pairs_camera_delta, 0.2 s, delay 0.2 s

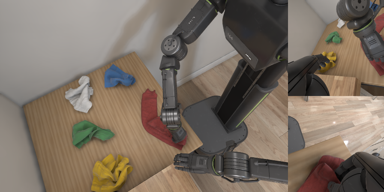R 153 181 965, -21 25 94, 75 66 -1, 0, tips 15 37 102, 17 51 105, 3 49 104, -10 45 102, -23 46 91. L 192 256 747, 8 48 87, 96 20 -20, 81, tips 13 31 89, 18 -110 90, 3 -110 91, -10 -111 88, -26 -104 71. Base. Camera 1802, -9 -48 -87

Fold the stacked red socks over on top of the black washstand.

R: position x=+7 y=+9 z=+2 grip=-1 thumb thumb_x=-1 thumb_y=+11 thumb_z=-5 index index_x=+0 index_y=-12 index_z=-4 middle middle_x=+0 middle_y=-4 middle_z=-2 ring ring_x=+0 ring_y=+0 ring_z=+0 little little_x=+0 little_y=+0 little_z=+0 | L: position x=+0 y=+0 z=+0 thumb thumb_x=+0 thumb_y=+0 thumb_z=+0 index index_x=+0 index_y=+0 index_z=+0 middle middle_x=+0 middle_y=+0 middle_z=+0 ring ring_x=+0 ring_y=+0 ring_z=+0 little little_x=+0 little_y=-1 little_z=-1 | base forward=+0 left=+0 turn_left=+0.0
